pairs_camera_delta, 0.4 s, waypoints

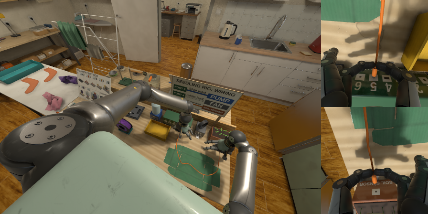R 408 309 752, 0 63 78, -91 -32 26, 1, tips 0 -13 129, 23 93 136, 0 6 131, -23 93 136. L 160 200 852, 2 59 81, -92 -31 25, 0, tips 0 12 129, 23 -87 140, 0 -6 131, -23 -88 141. Base. Camera 836, 0 -63 -78

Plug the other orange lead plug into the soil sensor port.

R: position x=+0 y=+0 z=+0 rotation rx=+0.6 ry=+0.6 rz=-0.4 grip=-1 thumb thumb_x=+0 thumb_y=+4 thumb_z=-2 index index_x=+0 index_y=+0 index_z=+1 middle middle_x=+0 middle_y=-6 middle_z=-3 ring ring_x=+0 ring_y=+0 ring_z=+1 | L: position x=+1 y=-1 z=+0 grip=-1 thumb thumb_x=+0 thumb_y=-5 thumb_z=-2 index index_x=+0 index_y=-1 index_z=+0 middle middle_x=+0 middle_y=+7 middle_z=-4 ring ring_x=+0 ring_y=+0 ring_z=+0 | base forward=+0 left=+0 turn_left=+0.0
